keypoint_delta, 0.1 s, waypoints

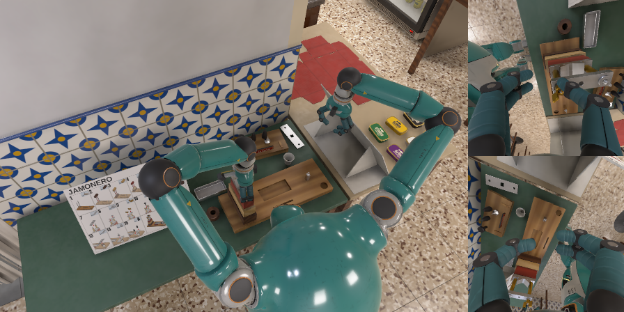R 345 989 815, -1 100 0, 75 1 -67, 29, tips 0 -23 129, 12 23 131, -12 22 130. L 23 1039 587, 1 100 0, -21 0 98, 38, tips 0 27 145, 12 -29 147, -12 -29 147. Base. Camera 1336, -1 82 57, 100 1 0

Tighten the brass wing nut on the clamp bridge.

R500500500496500503504500498t500500500i500500500m500500500 L503500508499500505500500494t500505500i500500500m500501500 B500500500
